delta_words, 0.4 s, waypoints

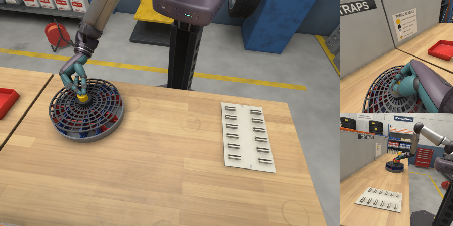R -291 500 432, 35 63 -69, -88 -2 -47, 0, tips 19 35 125, 18 47 124, 6 43 73, -10 40 65, -21 39 59. Base. Camera 630, 4 82 58, 100 -5 0

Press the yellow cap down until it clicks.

R right 2 down 25 away 3 tipaway 1 open 1t503544475i507465475m500500496r500500496l502500495 B500500500
